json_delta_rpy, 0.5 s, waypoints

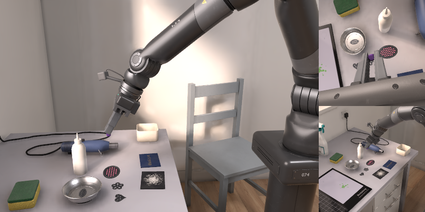R 66 -644 915, 2 -50 -87, -100 -3 0, 12. Camera 850 -554 1228, -95 7 -30, 8 100 0

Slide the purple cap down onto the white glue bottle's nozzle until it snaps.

{"arm": {"position": {"x": -49.7, "y": -77.4, "z": 10.4}, "rotation": {"roll": -0.3, "pitch": 0.0, "yaw": 0.0}, "grip": 0.00}}
